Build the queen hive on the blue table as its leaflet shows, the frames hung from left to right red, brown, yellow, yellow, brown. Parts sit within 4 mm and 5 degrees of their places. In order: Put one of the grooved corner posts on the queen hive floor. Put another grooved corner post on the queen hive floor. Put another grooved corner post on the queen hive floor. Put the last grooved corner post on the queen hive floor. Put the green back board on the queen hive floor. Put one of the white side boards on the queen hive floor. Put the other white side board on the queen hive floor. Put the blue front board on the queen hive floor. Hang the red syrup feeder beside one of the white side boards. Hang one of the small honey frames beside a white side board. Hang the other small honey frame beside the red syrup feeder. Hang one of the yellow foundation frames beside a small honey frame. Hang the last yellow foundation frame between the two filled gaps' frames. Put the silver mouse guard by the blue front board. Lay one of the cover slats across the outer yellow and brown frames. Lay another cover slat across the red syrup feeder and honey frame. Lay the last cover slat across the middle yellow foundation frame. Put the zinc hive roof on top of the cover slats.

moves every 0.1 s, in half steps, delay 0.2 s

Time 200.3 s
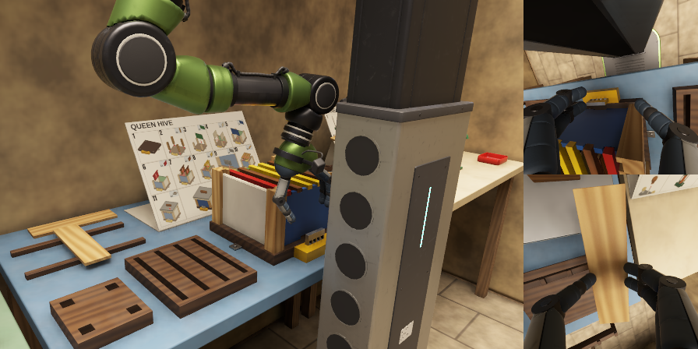C517 R581567574517595524580472553039t500471645i512526647m488526647e572515484 L528579445529595511414531459068t500543646i512458646m488458647e455506401

R389482421486494503500
R391484417484492502500
R394486412484492502500
R401488404486492503500
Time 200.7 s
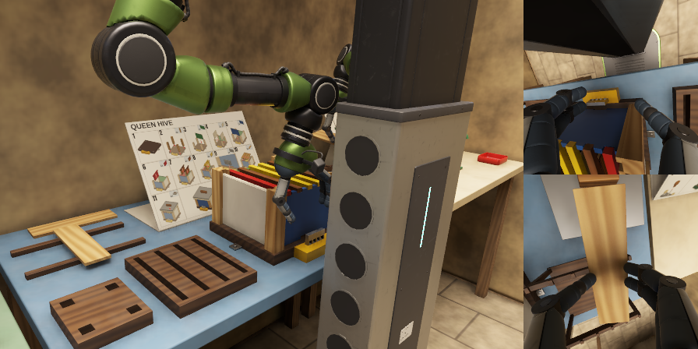C517 R560562560517597517578476557039t500471645i512526647m488526647e577514476 L528579445529595511414531459068t500543646i512458646m488458647e455506401

R409490397485494505500
R420492388487494507500
R429494383489494509500
R437496376491494511500
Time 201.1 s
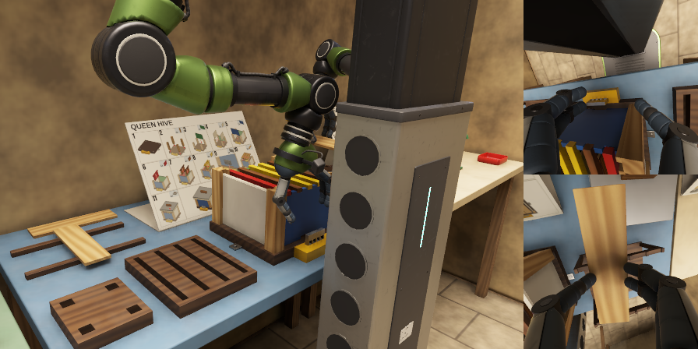C517 R545561546515598511577481561039t500471645i512526647m488526647e585512471 L528579445529595511414531459068t500543646i512458646m488458647e455506401

R444496372491494511500
R450498371491494513500
R454500371491494513500
R459506380491494513500
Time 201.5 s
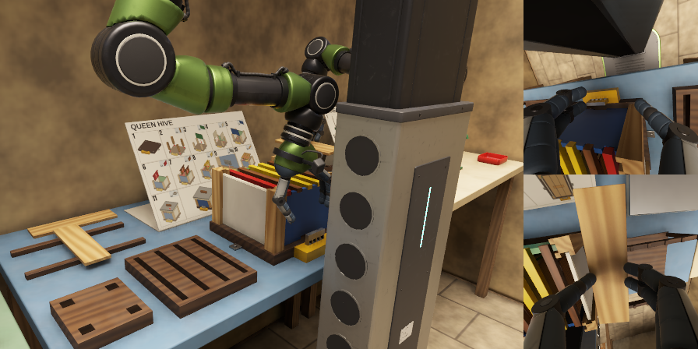C517 R534560526510599507575488565039t500471645i512526647m488526647e600508468 L528579444529595511414531459068t500543646i512458646m488458647e455506401

R466512392493494513500
R477524424493496509500
R486532453
R492530477
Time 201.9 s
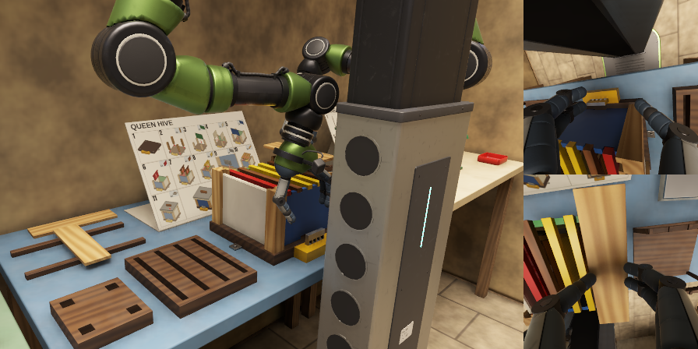C517 R528560506503600503573495568038t500471645i512526647m488526647e614504474 L529579444529595511414531459068t500543646i512458646m488458647e455506401

hold
R498506498500500502500
hold
hold
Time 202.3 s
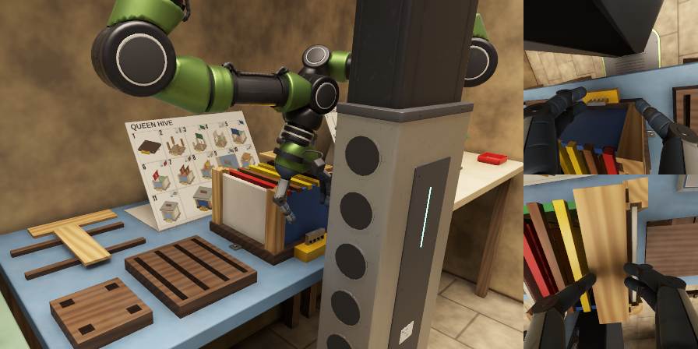C517 R526565502502600502573498568038t500471645i512526647m488526647e616504476 L528579445529595511414531459068t500543646i512458646m488458647e455506401

hold
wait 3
R500500502
hold
hold
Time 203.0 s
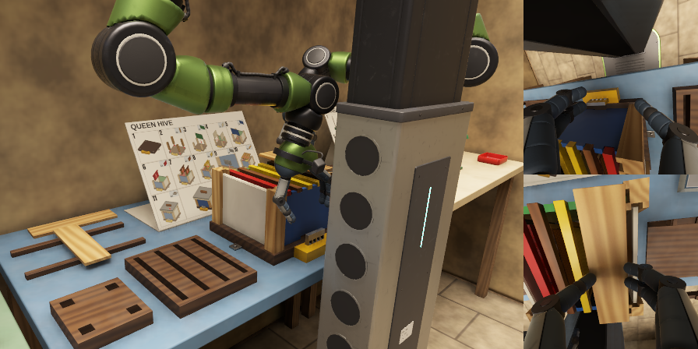C517 R526565502501600502573498568038t500471645i512526647m488526647e616503475 L528579445529595511414531459068t500543646i512458646m488458647e455506401

R502500500
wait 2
R500504498
R500510498
R500516498
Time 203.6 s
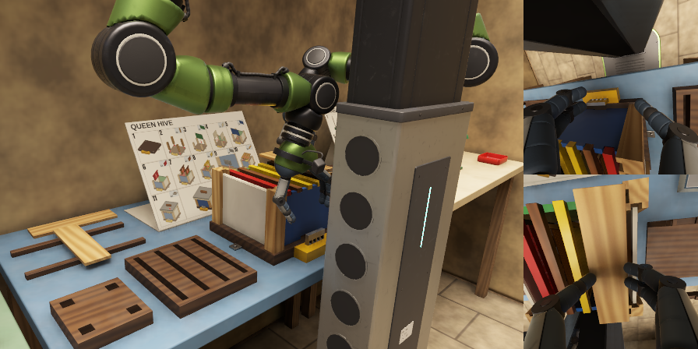C517 R526565502501600502573498568038t500471645i512526647m488526647e616503475 L528579445529595511414531459068t500543646i512458646m488458647e455506401

R500520498
R500520500
R500520500
hold
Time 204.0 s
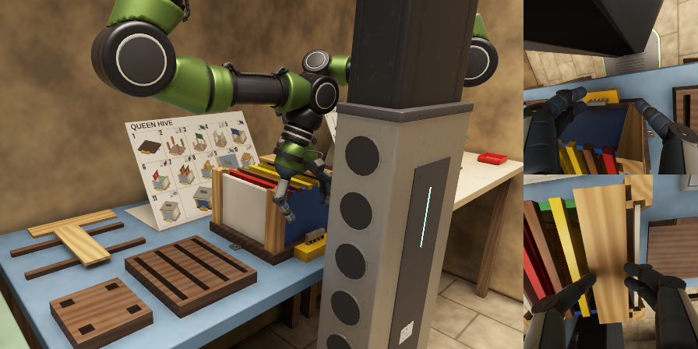C517 R526568502501600502573498568038t500471645i512526647m488526647e615503476 L528579445529595511414531459068t500543646i512458646m488458647e455506401

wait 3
Rt500507498i500494498m500494498
Rt500502499i500499499m500499499
Rt500497501i500505500m500505500
Rt500495501i500507500m500507500
Rt500494501
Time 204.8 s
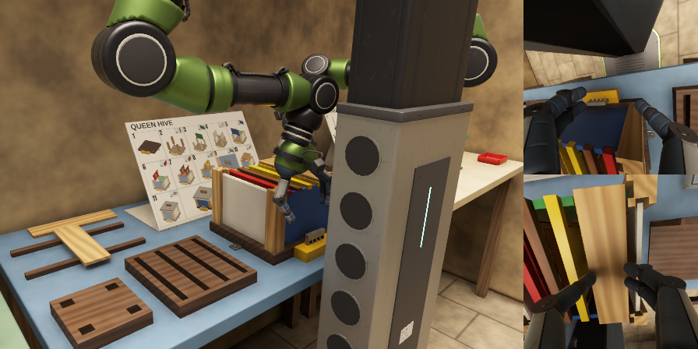C517 R526570502501600502573498568039t500471645i512527646m488527646e615504476 L528579445529595511414531459068t500543646i512458646m488458647e455506401

hold
R502502500500500498500t500496500
Rt500498500
R500488500t500500501 L496496502500496500500t500495500i500505501m500505500
